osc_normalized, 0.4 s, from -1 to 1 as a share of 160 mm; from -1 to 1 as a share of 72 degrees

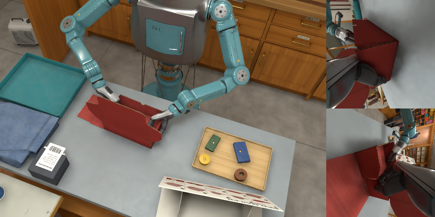R 558 -132 54, 57 2 -82, -2 100 0, 0, tips 16 40 124, 22 52 126, 5 51 125. L 592 108 33, 80 5 -59, -3 100 6, 11, tips 13 -39 125, 22 -65 125, 4 -65 126. Base. Camera 1305 333 1337, -55 -15 -82, -31 95 3

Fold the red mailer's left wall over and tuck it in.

[0.000, 0.000, 0.000, 0.000, 0.000, 0.000, 0.99, -0.009, 0.000, 0.001, -0.002, 0.005, 0.006, 0.000, 0.000, 0.000, 0.023, 0.020, 0.036, -0.006, -0.063, -0.014, 0.01, 0.021, 0.161, -0.005, 0.000, -0.077, 0.007, 0.000, -0.055, -0.001, 0.000, 0.000, 0.000]
